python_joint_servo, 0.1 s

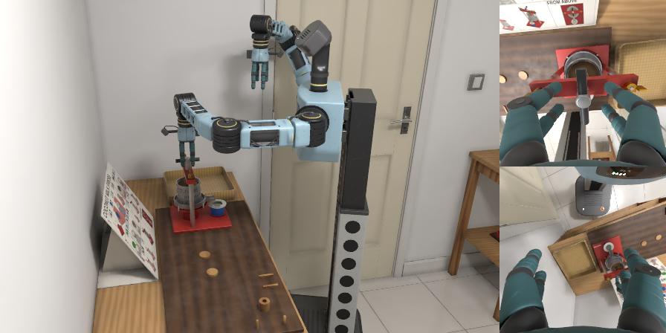R joints 152 43 -99 113 -35 103 163, 281 -131 526, 0 0 -100, 0 100 0, 112, tips 19 -66 131, 19 66 131, -19 66 131, -19 -66 131. L joints 89 25 -83 80 -92 97 -19, 528 91 273, 0 0 -100, 27 -96 0, 58, tips 19 38 131, 19 -37 131, -19 -37 131, -19 38 131. Torso joints 776. Base. Camera 87 1698 967, 11 -91 -40, -99 -13 1
right.servo_j([2.648, 0.758, -1.723, 1.977, -0.614, 1.804, 2.847])
right.gripper.move(0.112)
right.move_thumb(0.019, -0.066, 0.131)
right.move_index(0.019, 0.066, 0.131)
right.move_middle(-0.019, 0.066, 0.131)
right.move_ring(-0.019, -0.066, 0.131)
left.servo_j([1.550, 0.428, -1.445, 1.403, -1.611, 1.685, -0.331])
left.gripper.move(0.058)
left.move_thumb(0.019, 0.038, 0.131)
left.move_index(0.019, -0.037, 0.131)
left.move_middle(-0.019, -0.037, 0.131)
left.move_ring(-0.019, 0.038, 0.131)
torso.move(0.776)
base.move(0.000, 0.000, 0.000)

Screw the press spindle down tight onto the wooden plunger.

left.servo_j([1.559, 0.428, -1.441, 1.401, -1.605, 1.695, -0.332])
left.gripper.move(0.060)
left.move_thumb(0.019, 0.039, 0.131)
left.move_index(0.019, -0.038, 0.131)
left.move_middle(-0.019, -0.039, 0.131)
left.move_ring(-0.019, 0.039, 0.131)
